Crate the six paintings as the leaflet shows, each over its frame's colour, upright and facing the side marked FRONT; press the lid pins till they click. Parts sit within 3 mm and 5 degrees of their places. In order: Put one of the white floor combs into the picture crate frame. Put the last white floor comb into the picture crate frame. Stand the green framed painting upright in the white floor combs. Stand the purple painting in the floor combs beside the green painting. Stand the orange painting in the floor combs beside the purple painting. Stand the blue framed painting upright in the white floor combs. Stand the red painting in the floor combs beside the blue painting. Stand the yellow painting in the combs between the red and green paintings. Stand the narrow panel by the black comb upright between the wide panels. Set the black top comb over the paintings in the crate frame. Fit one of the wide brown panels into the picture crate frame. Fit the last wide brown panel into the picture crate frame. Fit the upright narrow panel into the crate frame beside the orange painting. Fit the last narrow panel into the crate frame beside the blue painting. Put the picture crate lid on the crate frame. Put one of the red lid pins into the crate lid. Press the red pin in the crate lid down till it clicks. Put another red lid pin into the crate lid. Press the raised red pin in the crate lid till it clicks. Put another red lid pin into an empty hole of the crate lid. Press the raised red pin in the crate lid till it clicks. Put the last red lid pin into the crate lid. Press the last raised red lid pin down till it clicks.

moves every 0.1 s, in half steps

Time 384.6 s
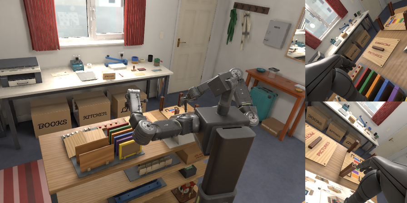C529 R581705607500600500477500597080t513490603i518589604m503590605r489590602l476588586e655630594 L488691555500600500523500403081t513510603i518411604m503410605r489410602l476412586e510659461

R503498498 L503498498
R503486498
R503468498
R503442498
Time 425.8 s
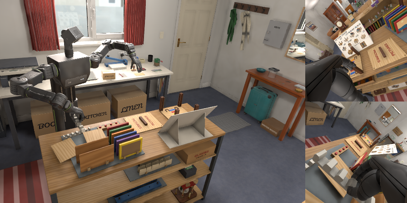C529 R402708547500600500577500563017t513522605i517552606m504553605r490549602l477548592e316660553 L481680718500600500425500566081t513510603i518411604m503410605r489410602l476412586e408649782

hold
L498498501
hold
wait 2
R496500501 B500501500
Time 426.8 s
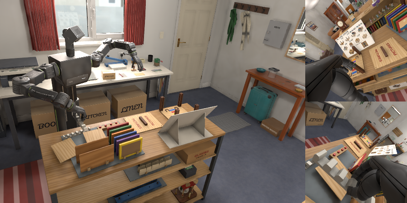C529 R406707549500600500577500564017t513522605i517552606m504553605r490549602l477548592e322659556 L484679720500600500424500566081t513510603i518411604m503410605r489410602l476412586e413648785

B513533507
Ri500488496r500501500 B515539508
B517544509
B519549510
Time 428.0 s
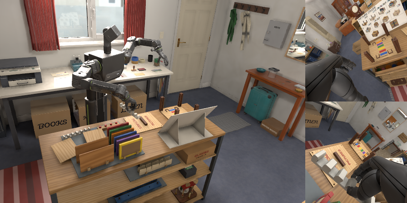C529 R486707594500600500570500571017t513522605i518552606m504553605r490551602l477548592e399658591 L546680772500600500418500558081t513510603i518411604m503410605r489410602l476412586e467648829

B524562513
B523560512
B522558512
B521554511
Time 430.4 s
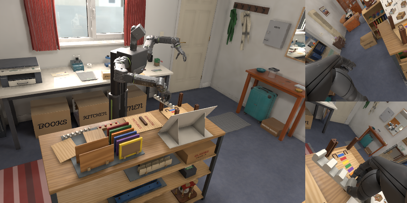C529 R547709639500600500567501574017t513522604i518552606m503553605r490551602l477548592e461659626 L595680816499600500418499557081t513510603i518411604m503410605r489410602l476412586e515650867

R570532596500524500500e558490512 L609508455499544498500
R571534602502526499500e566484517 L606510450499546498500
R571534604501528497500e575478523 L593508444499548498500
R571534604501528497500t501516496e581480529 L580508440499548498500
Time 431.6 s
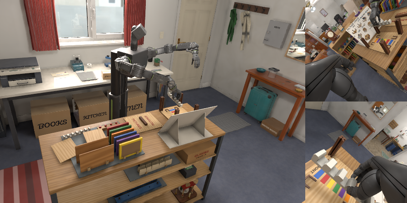C529 R574721675499600500587500550017t513522605i518552606m503553605r490551602l477548592e489652637 L625683786500600500482500598081t513510603i518411604m503410605r489410602l476412586e561661843

L464506411500548500500e532476458
L455506412500546500500e529480460
L452506419500542500500e525480462
L452506431500536500500
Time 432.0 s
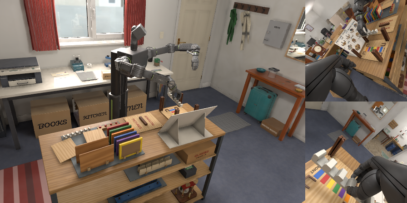C529 R574722675499600500587500550017t513522605i518552606m503553605r490551602l477548592e489653637 L619684772500600500507500600081t513510603i518411604m503410605r489410602l476412586e566658838

L464502452500524500500
L477502472
hold
hold
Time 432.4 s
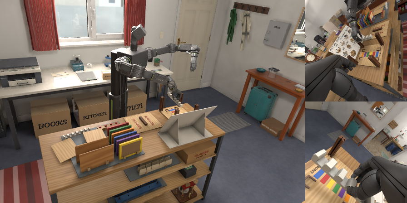C529 R574721675500600500587500550017t513522605i518552606m503553605r490551602l477548592e489653637 L615684766500600500518500598081t513510603i518411604m503410605r489410602l476412586e567657835

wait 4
L494500499
hold
hold
L494500499
hold
hold
hold
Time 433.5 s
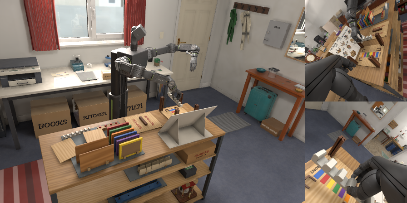C529 R574721675500600500587500550017t513522605i518552606m503553605r490551602l477548592e489653637 L615684766500600500518500598081t513510603i518411604m503410605r489410602l476412586e567657835

R496524501499500498500
R496552501498500497500
R497586499496500493500e519526507
R497608499493500493500
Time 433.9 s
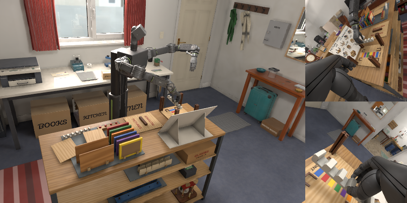C529 R574730674501600499587499550017t513522605i518552606m503553605r490551602l477548592e490655637 L615684766500600500518500598081t513510603i518411604m503410605r489410602l476412586e567657835

R496622501493498493500e527552511 L497502499
R496624501493498493500t500516495i499487495m501497499r500501500e523570509
R496612501e515570509
R496596501497500495500e510566508
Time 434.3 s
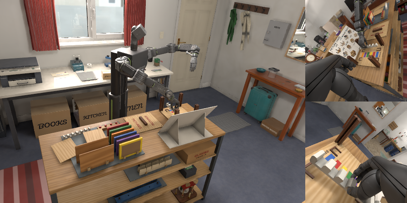C529 R574749674505600495586498550017t512522605i519551605m503553605r490552602l477548592e494665639 L615684766500600500518500598081t513510603i518411604m503410605r489410602l476412586e567657835

R496572501498500497500e503558505
R496552501e499548503
R496530501
hold
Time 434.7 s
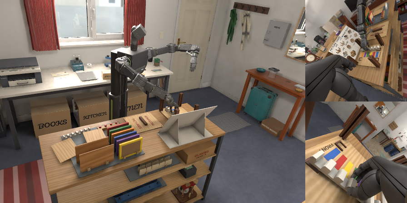C529 R574757674505600495586498550017t512522605i519551605m503553605r490552602l477548592e495673639 L615684766500600500518500598081t513510603i518411604m503410605r489410602l476412586e567657835

Rt503516496i498488496
hold
hold
hold
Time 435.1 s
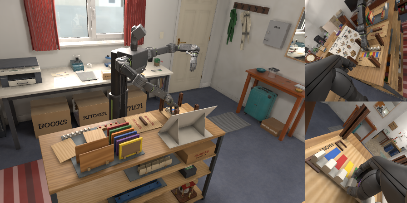C529 R574757674506600495586498550017t512522605i517552606m503553605r490552602l477548592e494674639 L615684766500600500518500598081t513510603i518411604m503410605r489410602l476412586e567657835

Rr500498499
R496502501
R493506500501502502500
R492508498501504502500
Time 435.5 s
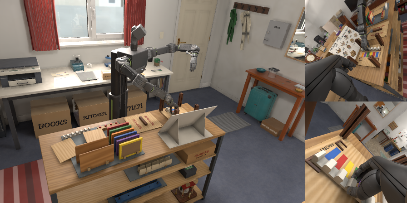C529 R574757674505600495587498550017t513522605i517552606m503553605r490551601l477548592e494674639 L615684766500600500518500598081t513510603i518411604m503410605r489410602l476412586e567657835

R493508500
R496506501
R497506502
R498504501
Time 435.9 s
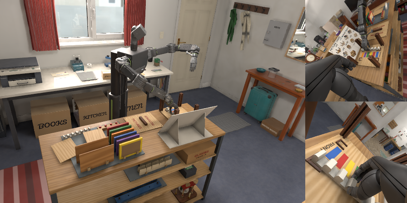C529 R573758674505600495587498549017t513522605i517552606m503553605r490550601l477548592e494675639 L615684766500600500518500598081t513510603i518411604m503410605r489410602l476412586e567657835

R499504503
R501506502
R501504502
R501504502
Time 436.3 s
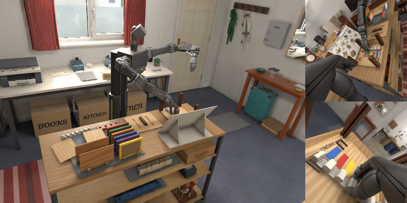C529 R574759675504600495587499549017t512522605i517552606m503553605r490550601l477548592e495675640 L615684766500600500518500598081t513510603i518411604m503410605r489410602l476412586e567657835

R498506501
R496506501
R494508499
hold
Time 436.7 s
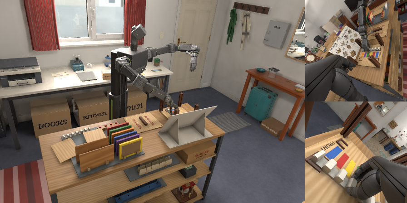C529 R574760675505600495587498549017t512522605i517551606m503553605r490550601l477548592e495676640 L615684766500600500518500598081t513510603i518411604m503410605r489410602l476412586e567657835

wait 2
Rt501508498i500494498m500498499
Rt500499500i500499500m500499500
Ri500501500m500501500r500501500l500501500
Rt500498500i500502500m500502500r500502500l500502500
Rt500498500i500502500m500503500r500503500l500503500
Rt500497500i500503500m500503500r500504500l500504500
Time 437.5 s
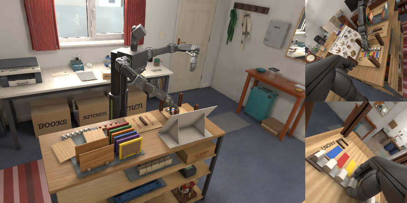C529 R574760674505600495587498549023t512519605i517554606m503555605r490553601l477550592e495676640 L615684766500600500518500598081t513510603i518411604m503410605r489410602l476412586e567657835

Rt500495500i500508500m500507500r500509501l499511500
Rt500497500l500512500
Rr500506501
Rt501501499r500503500l501506500
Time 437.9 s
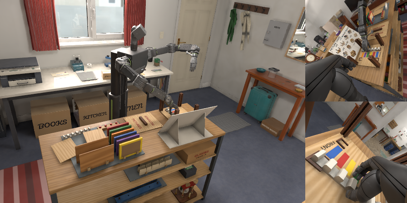C529 R574760674505600495587498549033t512516605i517562606m503561605r490561602l477562592e495676640 L615684766500600500518500598081t513510603i518411604m503410605r489410602l476412586e567657835

hold
hold
R496494501
R496478501
R492454498t500498500i500502499m500502500r500502500l500502500
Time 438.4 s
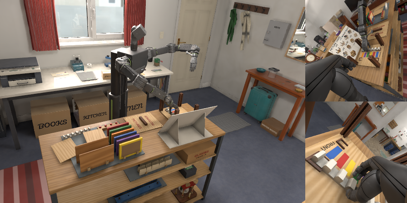C529 R574759674505600495587498549032t513517604i517562606m503562605r490562602l477564592e495675640 L615684766500600500518500598081t513510603i518411604m503410605r489410602l476412586e567657835

R484428494500502500500
R466412484501506502500e458436468
R442404473501512502500e435432459
R417410461501518502500e409436452
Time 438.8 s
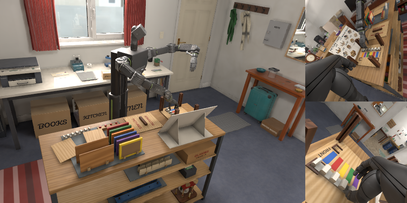C529 R570746672504600495589499546035t513516604i517564605m503564605r490564602l477566592e489667635 L615684766500600500518500598081t513510603i518411604m503410605r489410602l476412586e567657835

R397420452501522502500e386448450
R383434445501524502500e366462452
R376446442501526502500e357474460
R371456438501528502500e349484470
